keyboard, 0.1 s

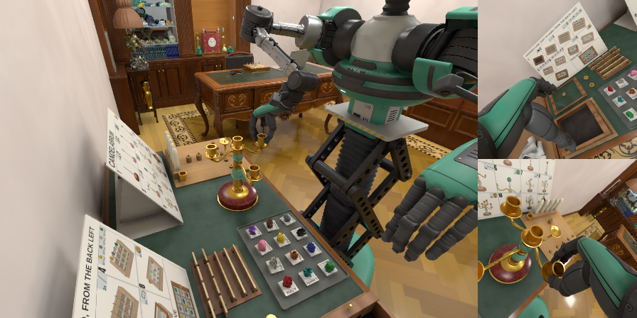R 76 357 689, 0 100 0, -77 -1 64, 22, tips 15 29 124, 24 65 125, 6 66 125, -10 43 56, -22 41 51. L 263 264 242, 0 100 -1, 91 0 40, 96, tips 15 12 123, 21 -106 124, 4 -106 125, -13 -107 122, -28 -104 102. Base. Camera 579, 0 53 85, 100 0 0

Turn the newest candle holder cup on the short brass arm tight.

R> q3 x15 thumb 0 -5 2 index 1 2 1 middle 0 3 2
